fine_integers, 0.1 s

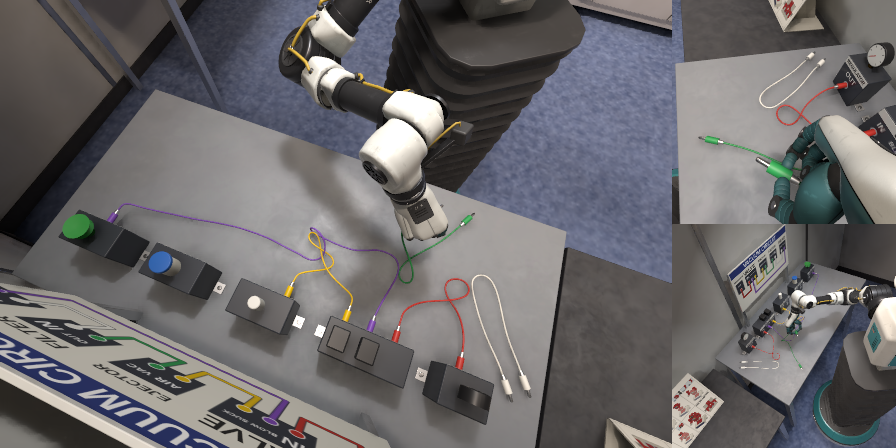R 371 -273 155, -33 30 -90, 93 24 -26, 3, tips 18 34 106, 18 58 108, 7 46 62, -10 43 56, -22 42 51. Base. Camera 551 -508 718, -34 9 -94, 26 97 0
37099,-27319,15474,-16931,-20781,-333,264,1776,3418,10588,1830,5805,10786,678,4561,6218,-982,4286,5556,-2187,4178,5066,0,0,0

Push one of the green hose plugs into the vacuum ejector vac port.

37810,-30754,13862,-19826,-17713,-1123,0,1835,3762,10425,1889,5214,10474,680,4563,6210,-992,4307,5526,-2151,4178,5067,1,5,1
